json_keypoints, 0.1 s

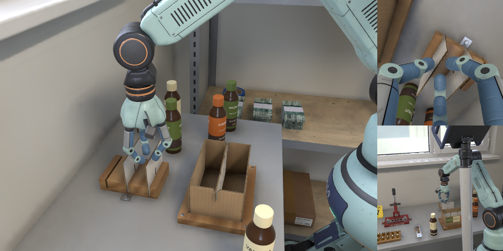R 519 104 969, -1 0 -100, 100 -8 -1, 19, tips 0 -18 146, 15 8 147, -15 9 147. Base. Camera 336 640 1399, 14 -83 -54, -99 -16 -1
{"arm": {"points": [519.9, 103.7, 1088.6, 499.5, 105.6, 968.8, 538.2, 102.5, 968.4], "thumb": [0.0, -17.6, 146.5], "index": [15.2, 8.5, 146.6], "middle": [-15.0, 8.6, 146.5]}, "base": [0.0, 0.0, 0.000]}

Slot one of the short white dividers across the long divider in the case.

{"arm": {"points": [519.8, 103.7, 1077.6, 502.8, 105.3, 957.7, 535.0, 102.8, 957.5], "thumb": [0.0, -13.6, 145.5], "index": [9.2, 5.5, 144.6], "middle": [-10.0, 5.6, 144.5]}, "base": [-0.1, 0.0, 0.000]}
